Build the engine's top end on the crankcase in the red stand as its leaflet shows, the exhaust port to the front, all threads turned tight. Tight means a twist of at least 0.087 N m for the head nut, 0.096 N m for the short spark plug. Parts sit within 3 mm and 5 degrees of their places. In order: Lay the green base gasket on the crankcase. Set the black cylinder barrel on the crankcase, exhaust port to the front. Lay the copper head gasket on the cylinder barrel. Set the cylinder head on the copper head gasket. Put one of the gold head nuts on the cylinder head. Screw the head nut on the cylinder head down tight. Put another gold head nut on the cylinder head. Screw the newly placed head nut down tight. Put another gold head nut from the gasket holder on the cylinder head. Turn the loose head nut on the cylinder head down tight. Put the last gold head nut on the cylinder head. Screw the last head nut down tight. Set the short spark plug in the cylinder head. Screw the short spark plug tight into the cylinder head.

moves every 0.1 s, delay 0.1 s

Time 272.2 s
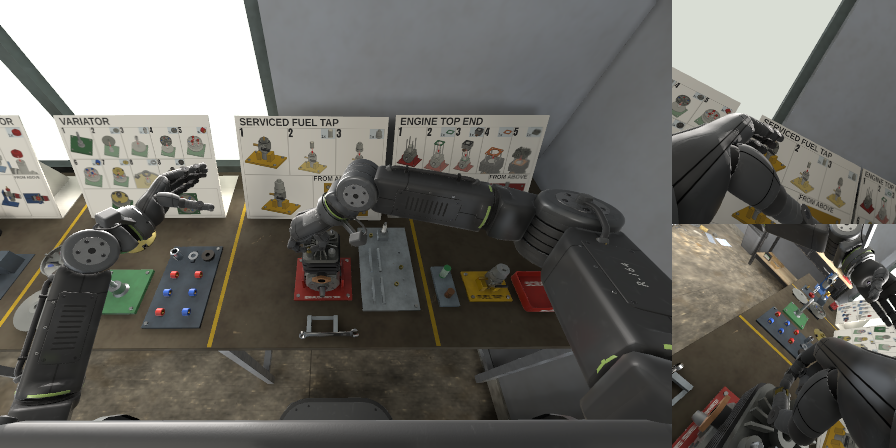C553 R486624325500600500400500495000t515530590i516549592m506536556r492533551l482533545e579576303 L436595343590522538535517408081t513510603i518411604m503411605r489410602l476412586e404614234 E500553

R502500499500517500500
R502500499500519500500
R502500499500519500500m500501499r500501499l500501499e505499498
R502500499500520500500
R502500499500520500500
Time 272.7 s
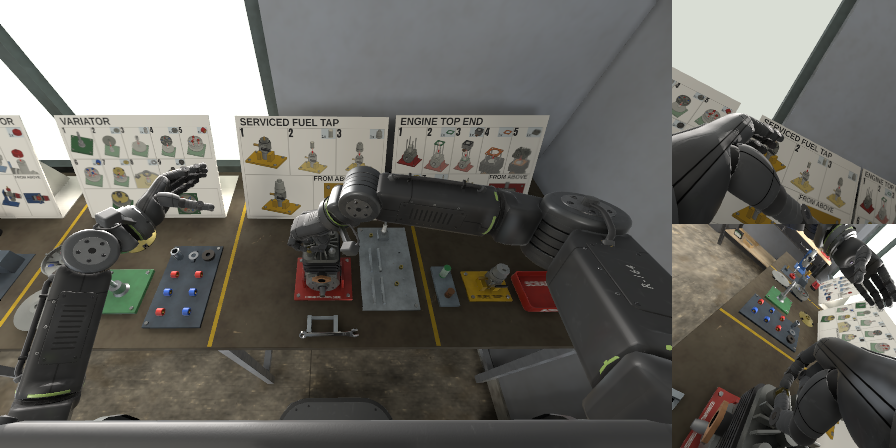C553 R486624325500600500402500518000t513531590i516549592m506537553r492534549l482534544e581576303 L436595343590522538535517408081t513510603i518411604m503411605r489410602l476412586e404614234 E500553

R502500499500520500500
R502500500500520500500t506522484m500501500r500501499l500501499
R502500500500517500500
R502500500500512500500
hold
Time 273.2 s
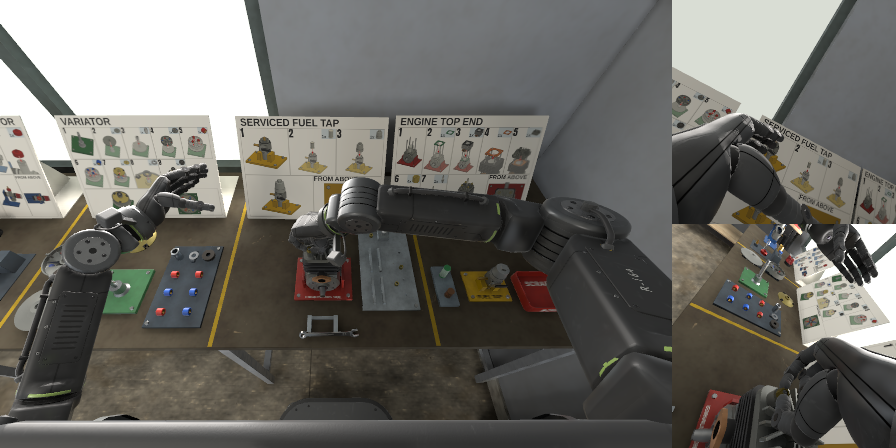C553 R486624325500600500409500541000t512531591i516549592m506538553r492535547l482535543e582578302 L436595343590522538535517408081t513510603i518411604m503411605r489410602l476412586e405614234 E500553

Ri505477482r499501499
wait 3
R501500499500500500500
hold
hold
Rt509522483i505478482
hold
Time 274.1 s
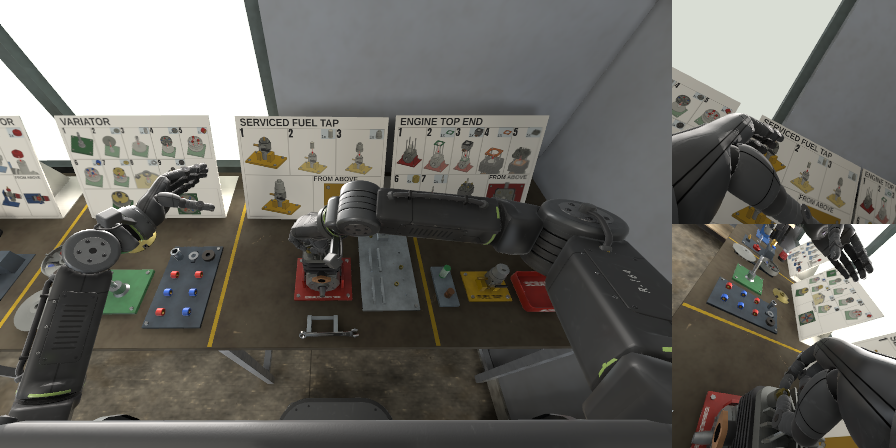C553 R486624325499600500410499544000t511531591i516549592m506538553r491536547l482535542e581579301 L436595343590522538535517408081t513510603i518411604m503411605r489410602l476412586e404614234 E500553

hold
hold
hold
R501499499
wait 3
Rt508520486i504480485
Rt504509495i501491495
Rt500499500i500501500
hold
Rt500498500i500502500
Rt501498500i500503500
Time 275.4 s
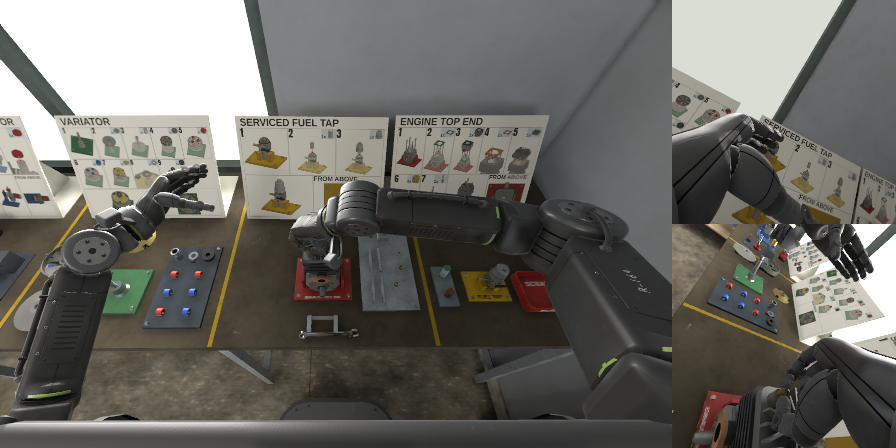C553 R486624324499600500410500544002t511529591i516549592m506538553r491536547l482535542e581579301 L436595343590522538535517408081t513510603i518411604m503411605r489410602l476412586e404614234 E500553

Rt501495500i500505500
Rt501493500i499506499m500499504r500500501l500499501
Rt502495500m500500505r500498505l500498504
Rt502498500m500500505r500499504l501497504
R501500499t502500500m499500505r500499506l501499505
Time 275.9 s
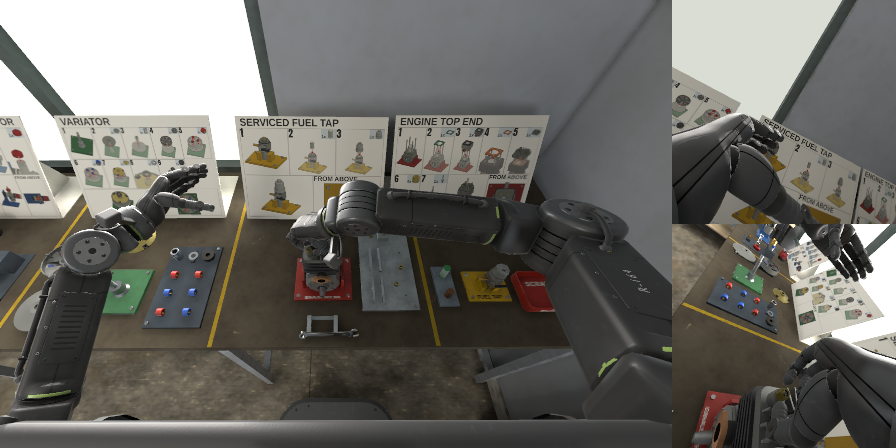C553 R486624324499600500410500544012t513522591i515556591m506538557r491534550l481534545e581579301 L436595343590522538535517408081t513510603i518411604m503411605r489410602l476412586e404614234 E500553

hold
Rm500499503r500499504
Rr500500502l500500502
Ri500499500
Rm500500501
hold
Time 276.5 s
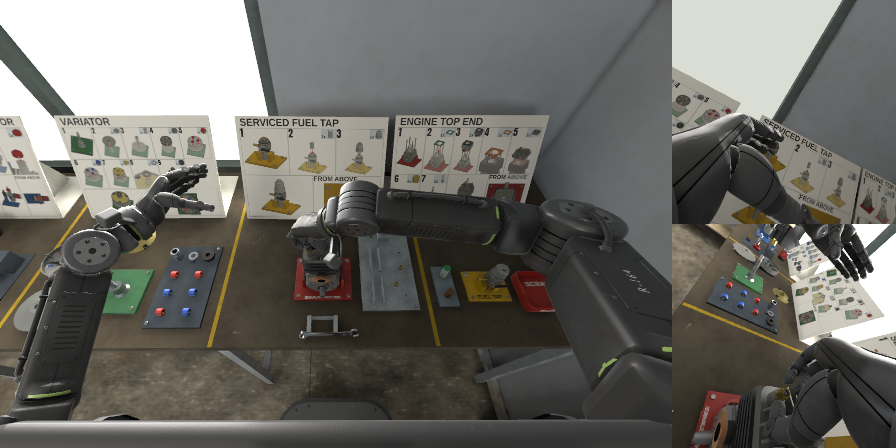C553 R486624324499600500410500544011t514523591i514556591m505536562r491534555l482533550e581579301 L436595343590522538535517408081t513510603i518411604m503411605r489410602l476412586e404614234 E500553

hold
R502493500
R502486500
R502481500
R502481500500500499500
R501486499
hold
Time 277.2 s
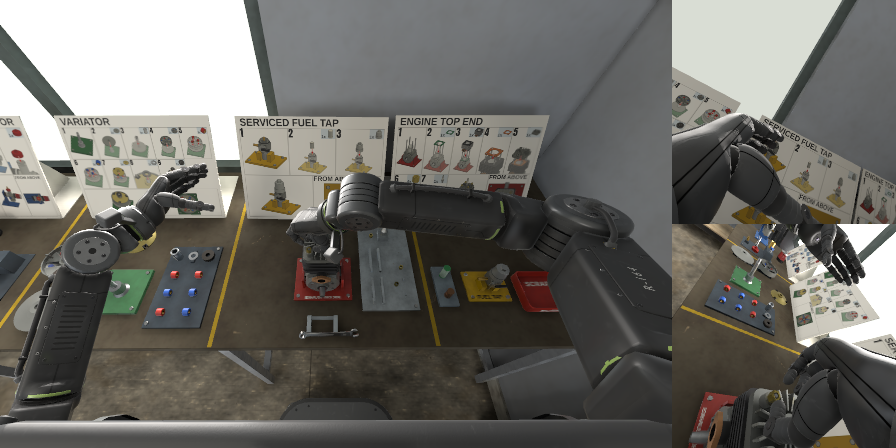C553 R486619325500600500410500545011t514523591i514556591m505537562r491534555l482533550e581576302 L436595343590522538535517408081t513510603i518411604m503411605r489410602l476412586e404614234 E500553

hold
hold
hold
R514494500500501500500
R528490500500503500500
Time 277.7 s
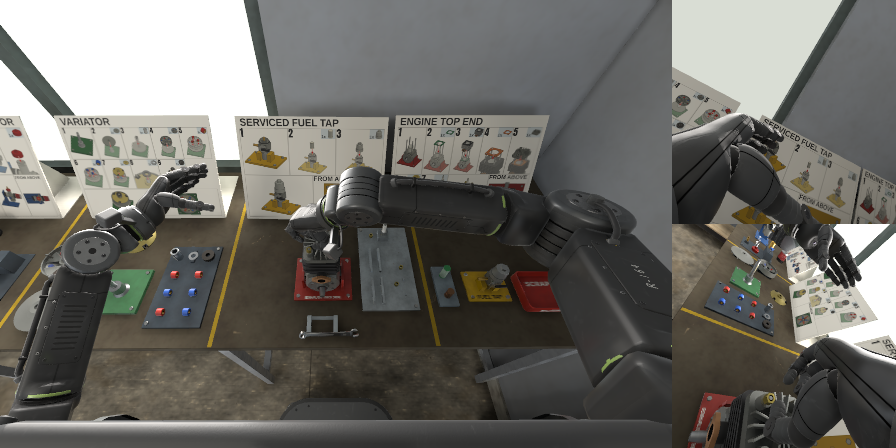C553 R486618325500600499410501545011t514523591i514556591m505537562r491534555l482533550e581576303 L436595343590522538535517408081t513510603i518411604m503411605r489410602l476412586e404614234 E500553

R548490501500504501500
R562494502500505501500
R572500502500505500500
R575505502500505500500e557489459
R573516502500505500500e551491457
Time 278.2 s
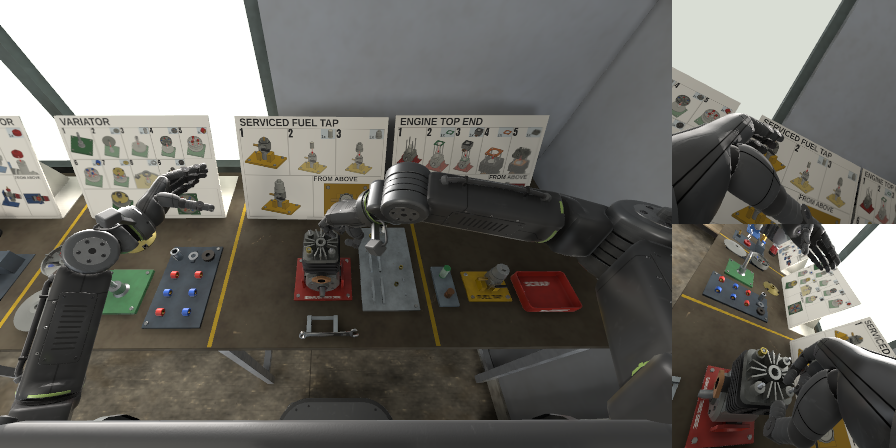C553 R508616326499600500413500550011t514523591i514556591m505537562r491534555l482533550e600572292 L436595343590522538535517408081t513510603i518411604m503411605r489410602l476412586e404614234 E500553

R568529502500505500500e544495457
R559543502500506499500
R550554502500506499500
R543562501500506499500
R539566501500506500500
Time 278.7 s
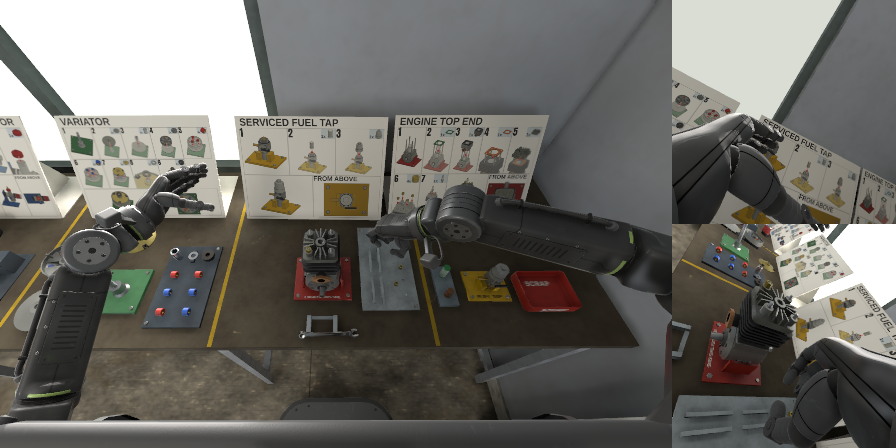C553 R529629328499600500417500556011t514523591i514556591m505537562r491534555l482533550e612572280 L436595343590522538535517408081t513510603i518411604m503411605r489410602l476412586e404614234 E500553

R536568500500505500500
R532567500501505500500
R524561499501505499500
R515552499
R507535499
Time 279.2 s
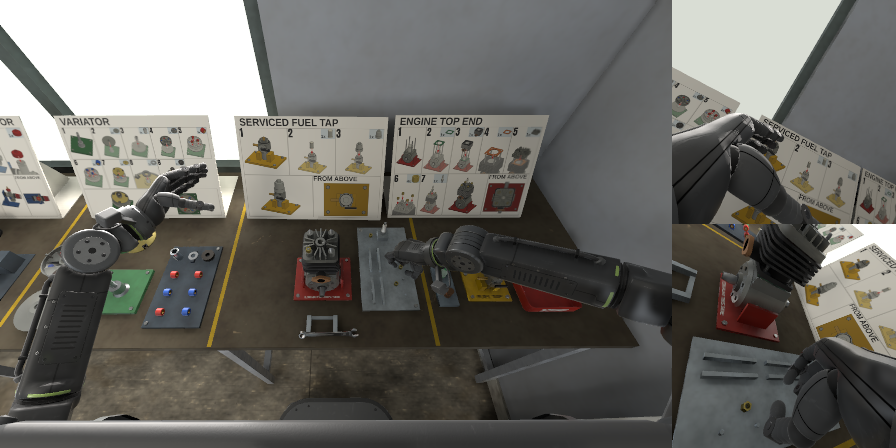C553 R541654328499600500421500561011t514523591i514556591m505537562r491534555l482533550e614579273 L436595343590522538535517408081t513510603i518411604m503411605r489410602l476412586e404614234 E500553

hold
hold
hold
hold
hold
hold
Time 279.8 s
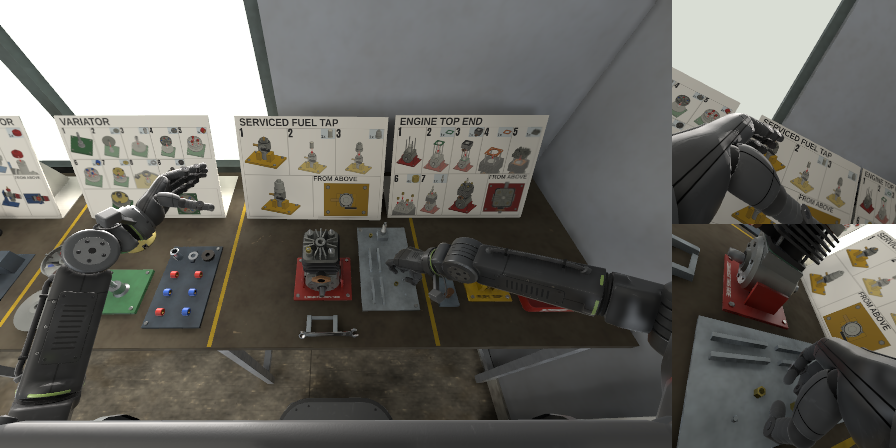C553 R542661328500600500422500562011t514523591i514556591m505537562r491534555l482533550e612583273 L436595343590522538535517408081t513510603i518411604m503411605r489410602l476412586e404614234 E500553

hold
R499499499
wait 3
R495506496
R492513492500501501500
R492518492
R495518494
R497515497500500500500
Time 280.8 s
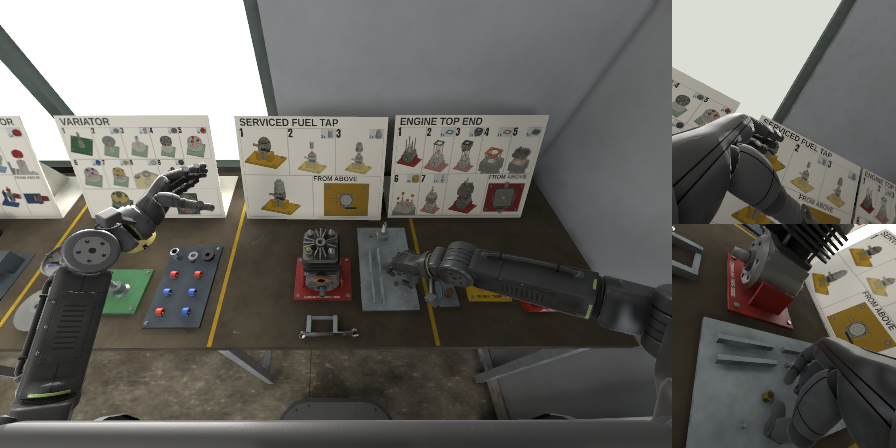C553 R540664327500600500422500562011t514523591i514556591m505537562r491534555l482533550e611585272 L436595343590522538535517408081t513510603i518411604m503411605r489410602l476412586e404614234 E500553

R499511498
R499507499
R500504499
hold
hold
